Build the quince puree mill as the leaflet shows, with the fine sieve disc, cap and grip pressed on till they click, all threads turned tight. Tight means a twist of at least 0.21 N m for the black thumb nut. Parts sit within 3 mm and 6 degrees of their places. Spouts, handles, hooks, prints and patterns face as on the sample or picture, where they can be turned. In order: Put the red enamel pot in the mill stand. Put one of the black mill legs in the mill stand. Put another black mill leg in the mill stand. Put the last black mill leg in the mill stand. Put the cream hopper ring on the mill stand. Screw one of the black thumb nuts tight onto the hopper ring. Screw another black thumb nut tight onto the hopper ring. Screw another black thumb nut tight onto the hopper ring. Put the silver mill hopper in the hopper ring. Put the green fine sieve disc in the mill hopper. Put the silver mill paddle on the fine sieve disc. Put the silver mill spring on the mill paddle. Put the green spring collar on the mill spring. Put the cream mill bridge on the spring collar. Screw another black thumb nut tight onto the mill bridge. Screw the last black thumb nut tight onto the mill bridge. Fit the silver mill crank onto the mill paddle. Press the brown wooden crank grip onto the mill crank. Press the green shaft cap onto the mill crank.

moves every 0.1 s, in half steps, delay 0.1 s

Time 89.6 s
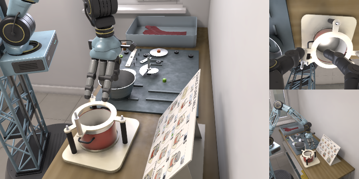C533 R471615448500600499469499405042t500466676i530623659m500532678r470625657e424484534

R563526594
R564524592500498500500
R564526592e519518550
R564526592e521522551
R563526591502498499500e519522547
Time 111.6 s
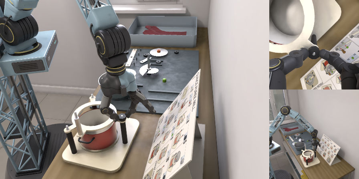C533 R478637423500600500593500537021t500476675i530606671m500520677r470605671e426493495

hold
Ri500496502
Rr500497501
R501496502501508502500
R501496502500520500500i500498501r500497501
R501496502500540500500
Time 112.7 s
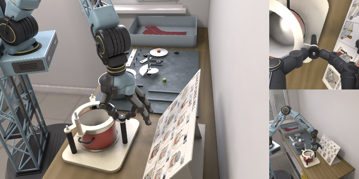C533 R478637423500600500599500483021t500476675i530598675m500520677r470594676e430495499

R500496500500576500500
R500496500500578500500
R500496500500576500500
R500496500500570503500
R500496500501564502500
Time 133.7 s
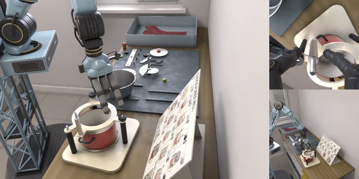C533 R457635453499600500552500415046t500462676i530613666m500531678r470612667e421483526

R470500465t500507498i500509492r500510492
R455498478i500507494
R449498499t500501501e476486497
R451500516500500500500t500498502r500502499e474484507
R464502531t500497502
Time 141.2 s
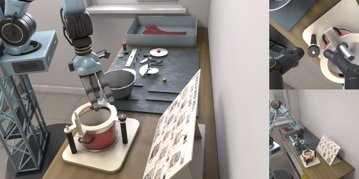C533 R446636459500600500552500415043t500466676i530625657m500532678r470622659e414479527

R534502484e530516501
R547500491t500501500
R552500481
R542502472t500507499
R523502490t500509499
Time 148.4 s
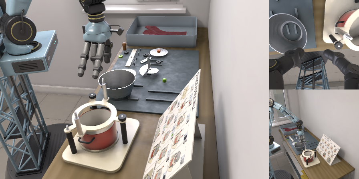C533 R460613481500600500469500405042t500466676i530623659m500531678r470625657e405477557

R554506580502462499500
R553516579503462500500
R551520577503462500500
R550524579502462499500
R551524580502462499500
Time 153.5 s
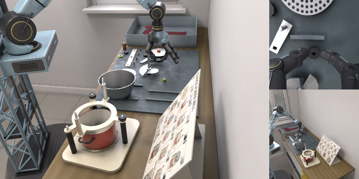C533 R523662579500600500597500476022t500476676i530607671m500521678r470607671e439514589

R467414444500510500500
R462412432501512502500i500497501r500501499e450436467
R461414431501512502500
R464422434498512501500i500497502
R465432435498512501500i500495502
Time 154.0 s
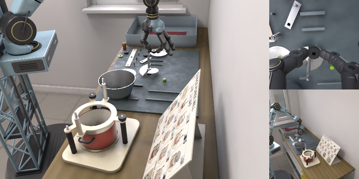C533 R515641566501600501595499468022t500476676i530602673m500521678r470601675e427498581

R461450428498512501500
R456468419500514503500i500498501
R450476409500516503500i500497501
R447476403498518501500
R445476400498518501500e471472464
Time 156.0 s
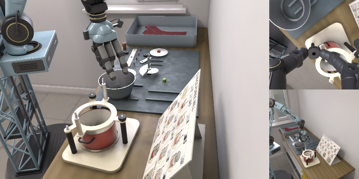C533 R461610468500600501559500419022t500476676i530594676m500521678r470603674e401473540

R445502400500518500500e531512465
R443508398500518500500
R443510398498518501500
R443510398498518501500
R443510398497518500500
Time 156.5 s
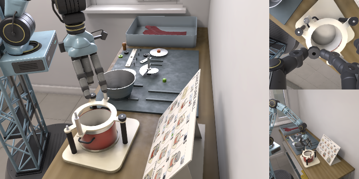C533 R446610442500600501545501411022t500476676i530594676m500521678r470603674e409476530

R443510398497518500500
R447512408498516501500
R455518420498514501500e537528444
R471536446499510498500e536528453
R482554470499506498500
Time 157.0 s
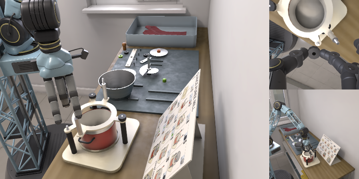C533 R433613417500600501531501405022t500476676i530594676m500521678r470603673e418483514

R492568488
R497570497
R500556503498500501500
R500536503
hold
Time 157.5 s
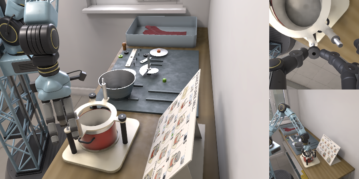C533 R430629413500600500528500404022t500476676i530594676m500521678r470603673e426490505

R500504500
hold
hold
R500502500
R501504502500500497500
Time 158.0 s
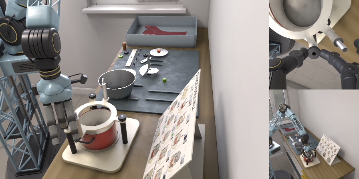C533 R430631413500600500529500404022t500476676i530594676m500521678r470603673e427490504

R501508502
R501508502
R500510503
R498510501
R498512501
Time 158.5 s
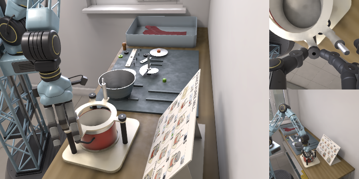C533 R431633414501600500529500404022t500476676i530594676m500521678r470603673e427491503

R500512500
R500510500
R500506500
R500504500
hold
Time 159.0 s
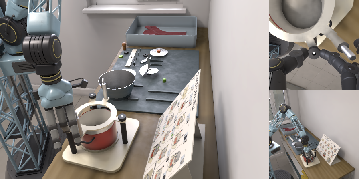C533 R431636414501600500529500404022t500476676i530594676m500521678r470603673e427492502

hold
R500500497t500509497m500487496r500504498
R502498493t500503499m500495499r500501499
R504498489t500499500m500501500r500501500
R504498486r500499501
R505498485t500501499m500502500
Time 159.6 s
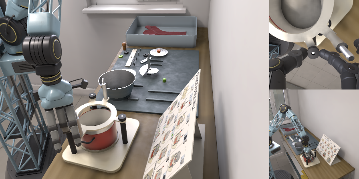C533 R431636413501600500529500404024t500473676i530594676m500521678r470604673e428492501

R508496485498500501500m500503500
R525496481t500503499i500504498m500504500r500502499
R543498476t500501498i500513494m500508500r500508494
R545500463t500503498i500517491m500508500r500514490e529528488
R532500454i500516490r500510492
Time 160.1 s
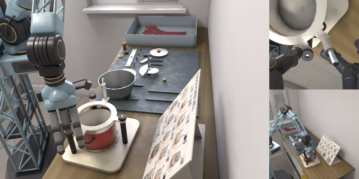C533 R435635410500600500528500404041t500461677i530598675m500525678r470606671e430494500

R506500452t500508497i500514490r500509493
R483498459t500508498i500514489r500513490
R464498473r500512491
R452500491i500507495
R450500512500500500500t500500501
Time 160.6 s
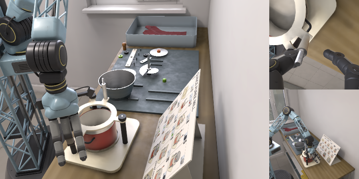C533 R436635400500600500528500404039t500469675i530621660m500531678r470618663e433499495

R457500530t500497501r500503497
R473500542t500494502
R492500546t500493502
R518500540t500491502r500501499
R538502528t500492502e515504527
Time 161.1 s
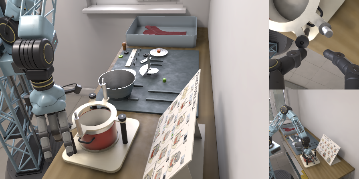C533 R427635406500600500528500404037t500471675i530624657m500531678r470624657e427493497

R552502508t500494501e526514517
R555502490
R546502471t500502500
R533502458t500506499
R508500454t500508499
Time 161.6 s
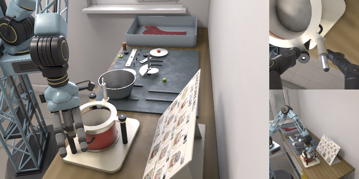C533 R437635408500600500529501404051t500457677i530624657m500531678r470624657e432496500

R485500458t500510499
R464500473t500509499
R447500491
R445498510t500502500
R454500529
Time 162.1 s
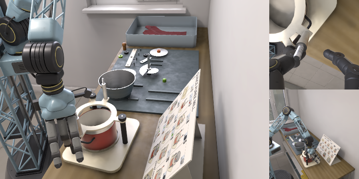C533 R434635400500600500528500404038t500471675i530624657m500531678r470624657e432498494

R473500542t500496501e487480525
R492500546t500494501
R518500540t500492501
R536502527t500492501
R553502509t500493501
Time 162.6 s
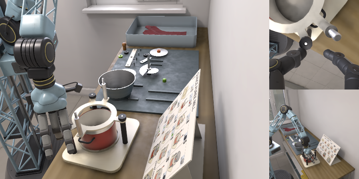C533 R427635408500600500528500404039t500469675i530624657m500531678r470624657e428493498

R559502491t500498501
R549502471
R531502457t500505500
R508502454t500507499
R486502459t500509499
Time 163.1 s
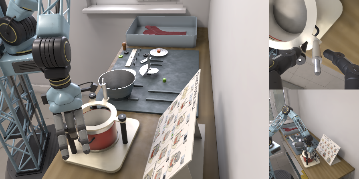C533 R439635406500600501528501404050t500458677i530624657m500531678r470624657e433497498

R462500475t500508499e493502480
R447500491t500505499
R445500510
R455500528
R472500541t500496501
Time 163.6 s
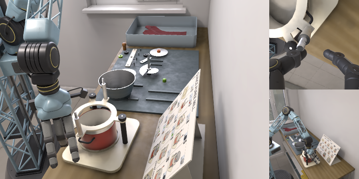C533 R431635401500600500528500404036t500472675i530624657m500531678r470624657e431497494

R492500546t500493502
R517500541t500492502
R538500528t500492502
R553502509t500493501
R557504490
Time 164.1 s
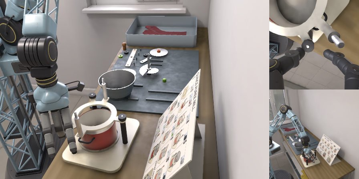C533 R429635410500600500529500404043t500465676i530624657m500531678r470624657e428493499

R546504471t500501500e529528491
R534502463t500505499
R522500486t500508499
R513500518t500509499
R490498543
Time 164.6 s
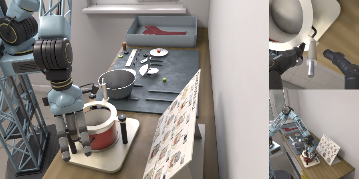C533 R440636405500600501528501404047t500461676i530624657m500531678r470625657e434498499

R466498546t500503500
R450500528t500501500
R453500509
R470500502
hold
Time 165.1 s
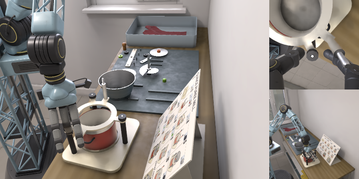C533 R432636413500600500528500404042t500467676i530624657m500532678r470624657e428492502

hold
hold
R502500487
R507500478
R526500475
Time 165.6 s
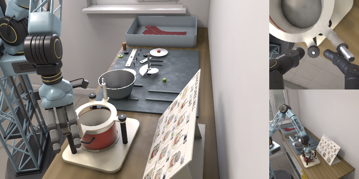C533 R431635413500600500528500404042t500467676i530624657m500532678r470624657e428492502

R544500478e527524495
R545502469e531528489
R533502458t500507498
R505500454t500508498
R484500461t500508498
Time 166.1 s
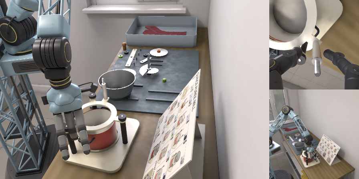C533 R439636406500600501528501404047t500462677i530624657m500532678r470624657e434498499

R465500475t500506499
R451500492
R450500512t500499500
R457500530t500496501
R473500542t500493502
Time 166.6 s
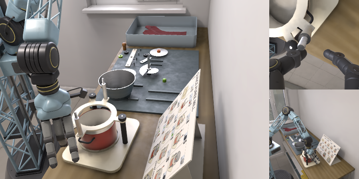C533 R431636401500600500528500404036t500473674i530624657m500532678r470625657e431497494

R488500547t500491502
R497500539t500491502
R499502530t500492502
R513500524t500498501e508498522
R528500523t500501500
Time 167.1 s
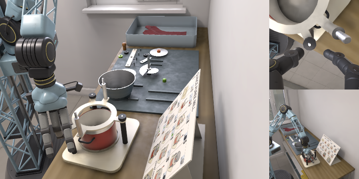C533 R427636410500600500528500404044t500464676i530624657m500532678r470624657e427492499

R526500517t500503499
R511500506
hold
Rt500501500
R502500499
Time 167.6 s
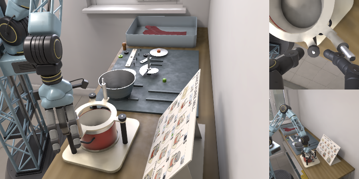C533 R431636413500600500528500404043t500466676i530624657m500532678r470624657e429493502

R502500487
R509500477
R526500475
R541500477
R545502469t500506499
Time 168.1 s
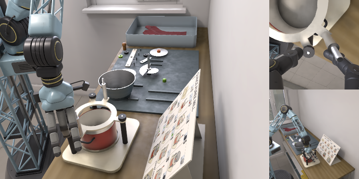C533 R433636410500600501528501404047t500461677i530624657m500532678r470625657e430494500

R534502463t500509499
R521500484t500510498
R512500516t500511498
R489500542t500505499
R464498547t500500501
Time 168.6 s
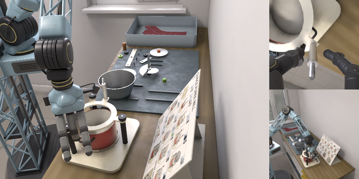C533 R440636407500600501528501404041t500467675i530624657m500532678r470625657e434498499

R450498530t500497501
R451498511e484488500
R470502499e496498495
hold
R498500501
